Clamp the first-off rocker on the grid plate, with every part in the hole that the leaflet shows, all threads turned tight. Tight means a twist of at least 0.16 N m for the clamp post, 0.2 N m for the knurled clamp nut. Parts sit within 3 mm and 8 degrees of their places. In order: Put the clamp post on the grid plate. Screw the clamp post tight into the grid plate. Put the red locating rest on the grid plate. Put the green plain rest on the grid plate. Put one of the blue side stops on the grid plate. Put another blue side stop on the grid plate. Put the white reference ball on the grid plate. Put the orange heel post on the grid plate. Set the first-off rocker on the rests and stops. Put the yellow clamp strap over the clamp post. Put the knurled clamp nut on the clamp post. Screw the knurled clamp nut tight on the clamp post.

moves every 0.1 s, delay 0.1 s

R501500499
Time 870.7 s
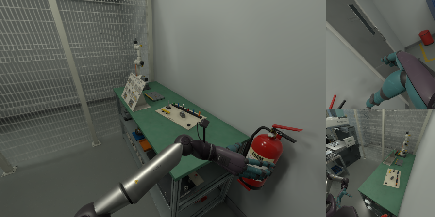C530 R581598333592519534536489407096t515488623i521606624m504606625r487607622l472604602e455618290 E491529

hold
Ri501500500r500489501l500498501
Ri502500500m501500500r500458494l502476507
Rm502500500r502436467l506446496
Rm502500500r503448447l507438468
Ri501500500r502475456l504461454
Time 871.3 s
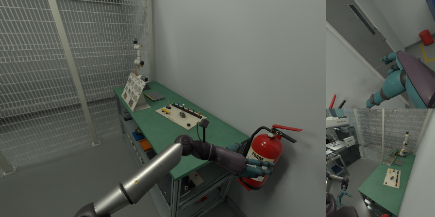C530 R581598333592519534536489407096t515488623i523605624m505606625r488551604l476564606e455618290 E491529

Rl502488462
Rl500500484
Rr500501495l501500495
R502498499
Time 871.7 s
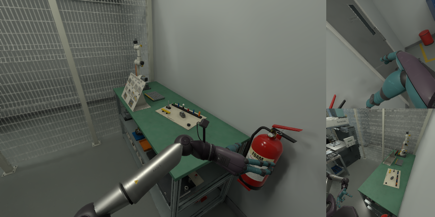C530 R581598333592519534536489407096t515488623i524605624m506606625r490539570l478538561e455618290 E491529

R502495499e500496500
R502491499l500501499e500491500
R501486499e500486500
R501482499e500481499
